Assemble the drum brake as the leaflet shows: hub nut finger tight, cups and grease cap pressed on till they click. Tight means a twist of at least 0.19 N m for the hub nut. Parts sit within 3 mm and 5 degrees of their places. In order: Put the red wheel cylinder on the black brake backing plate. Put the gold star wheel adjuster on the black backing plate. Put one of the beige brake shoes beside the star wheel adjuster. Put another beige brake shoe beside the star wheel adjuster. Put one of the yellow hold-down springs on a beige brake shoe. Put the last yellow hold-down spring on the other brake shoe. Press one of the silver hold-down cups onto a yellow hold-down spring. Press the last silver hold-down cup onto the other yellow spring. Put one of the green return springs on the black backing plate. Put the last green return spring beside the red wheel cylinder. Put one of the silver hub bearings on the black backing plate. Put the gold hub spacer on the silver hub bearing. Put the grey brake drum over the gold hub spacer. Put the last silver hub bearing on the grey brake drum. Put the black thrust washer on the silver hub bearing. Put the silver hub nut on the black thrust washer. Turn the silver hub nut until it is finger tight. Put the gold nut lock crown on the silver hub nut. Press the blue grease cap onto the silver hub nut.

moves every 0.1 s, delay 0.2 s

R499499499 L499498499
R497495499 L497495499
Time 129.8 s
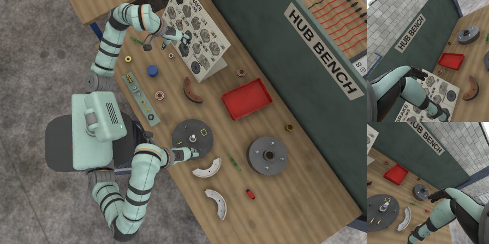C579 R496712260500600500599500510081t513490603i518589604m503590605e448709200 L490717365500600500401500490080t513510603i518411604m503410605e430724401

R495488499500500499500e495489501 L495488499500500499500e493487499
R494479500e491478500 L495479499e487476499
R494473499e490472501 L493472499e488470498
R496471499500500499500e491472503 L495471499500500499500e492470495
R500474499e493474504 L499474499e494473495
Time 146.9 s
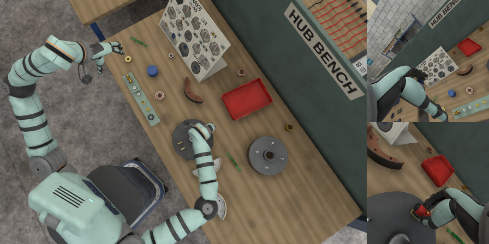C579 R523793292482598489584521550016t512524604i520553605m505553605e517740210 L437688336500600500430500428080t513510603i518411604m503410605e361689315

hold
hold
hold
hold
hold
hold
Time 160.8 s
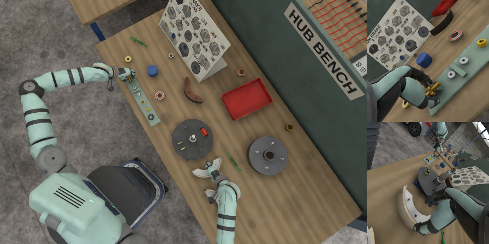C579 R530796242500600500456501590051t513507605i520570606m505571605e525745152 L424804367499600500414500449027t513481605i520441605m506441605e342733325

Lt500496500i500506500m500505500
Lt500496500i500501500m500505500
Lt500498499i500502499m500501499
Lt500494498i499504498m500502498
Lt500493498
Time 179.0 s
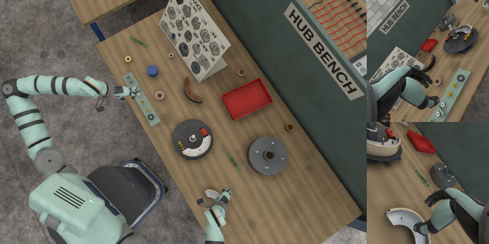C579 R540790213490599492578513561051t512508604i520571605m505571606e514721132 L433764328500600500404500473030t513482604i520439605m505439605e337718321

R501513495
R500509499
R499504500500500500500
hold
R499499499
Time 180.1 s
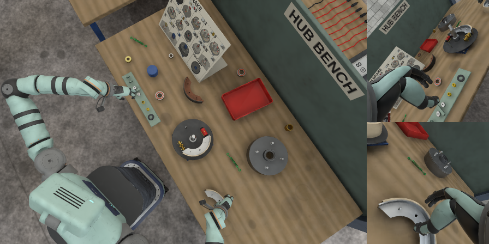C579 R541798208488599493586514549051t512508604i520571605m505571606e514723131 L433764328500600500404500473030t513482604i520439605m505439605e337718321

R500515499
R499513499
R499509499
R499504500
hold
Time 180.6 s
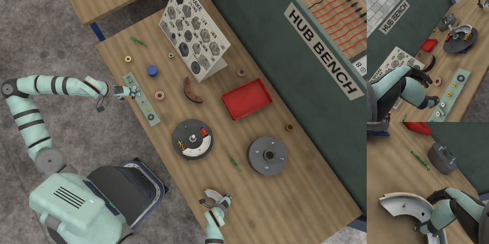C579 R542806208488599493586514549051t512508604i520571605m505571606e516727133 L433764328500600500404500473030t513482604i520439605m505439605e337718321

hold
Rt501503500i500497500m500497500
Rt501505500i500495500m500495500
Rt500505500m500495500
Rt500505500i500495500m500495500
Rt500504500i500495500m500495500
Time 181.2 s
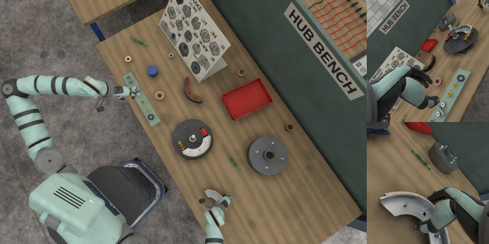C579 R542807208488599493586514549044t513511604i520568605m505568606e516728133 L433764328500600500404500473030t513482604i520439605m505439605e337718321

Rt500504500i500495500m500494500
Rt500504500i500495500m500494500
R499499499t500504500i500495500m500499500
Ri500499500m500498499
Rt500507498i500498499m500496498
Rt501511498i500496499m500494498
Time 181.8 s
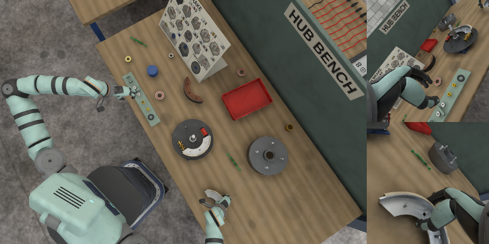C579 R542807208488599493586514549033t513516604i520562605m505561605e516728133 L433764328500600500404500473030t513482604i520439605m505439605e337718321

hold
Ri499494499m500493498
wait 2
R499487499 L502508501500498500500
R499474500500499500500 L505519503500496500500t500495500i499502500m500502500
R499466502 L508529506500493500500t500499500i500502500m500501500
R497462505500498500500 L510537507500491500500t500497500i500502500m500501500e517515511
R492464514500493500500 L511542508500490500500t501491498i500505499m500505499e518517510
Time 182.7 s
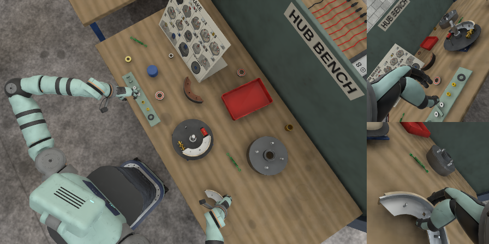C579 R542799208488599493586514550032t513516604i520561605m506561605e514723131 L436772329500600500406500467026t513479604i520440605m505440605e340721323

R487469525500487500500 L512541507501490500500t500499500i499500500m500500501
R484478532500484500500 L510536506501491500500t500503501i500499501m500500501
R483484535500483500500 L508529505501493499500i500498501
R482485536500482500500 L505519504501495499500
R481485535500481501500e514511526 L503511502
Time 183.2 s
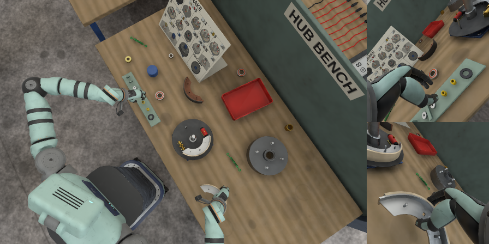C579 R536786220490599490574514566032t513516604i520561605m506561605e516722135 L442791333499600500412499453024t513478604i520441605m505441605e348730327

R481485535501482501500e513510529 L501506500500498500500
R481486536501482500500e512509531 L500503499
R482486536500482500500e511509534
R482485536500482500500e510509535 L499498500
R481487535501482500500
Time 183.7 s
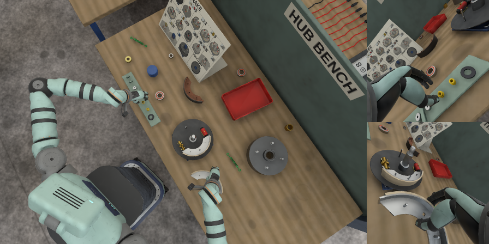C579 R527779240493599487546514587032t513516604i520561605m506561605e523729149 L443796334499600500414499449026t513480605i520441606m505441606e351734328

R482485536501482500500t500511498i500495499m500495499
R482484536501482500500
R481486534500482500500
R481486534500482500500
R482486535501482499500
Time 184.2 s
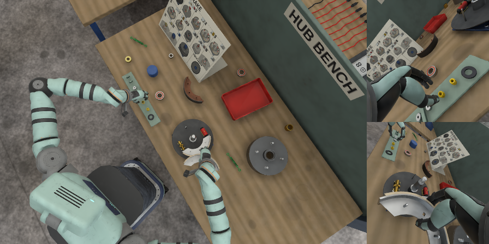C579 R518772261498599486514515598032t513516604i520561605m506561605e527732169 L443796334499600500414499449026t513480605i520441606m505441606e351734328

R482486535501482499500
R482486535501482500500
R482488534501482500500
R482492534501483500500
R483501532501483500500
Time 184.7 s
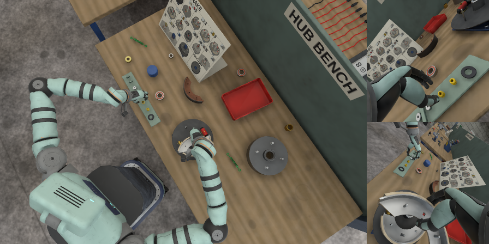C579 R507765282503599486476514596032t513516604i520561605m506561606e524734196 L443797334499600500414499449026t513480605i520441606m505441606e351734328

R484512530501484499500
R488525524500488499500
R491534516500491500500
R495537508501495500500
R498534502501498500500
